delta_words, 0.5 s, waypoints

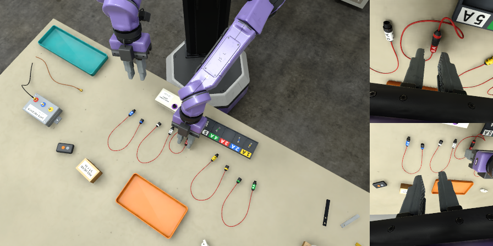R -178 725 425, -1 94 -34, 98 -5 -18, 24. L -52 922 283, -17 93 -34, 89 0 -46, 24. Camera 955, -5 93 35, 100 6 0

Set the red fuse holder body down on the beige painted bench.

R right 0 L right 21 up 71 away 40 tipaway 0
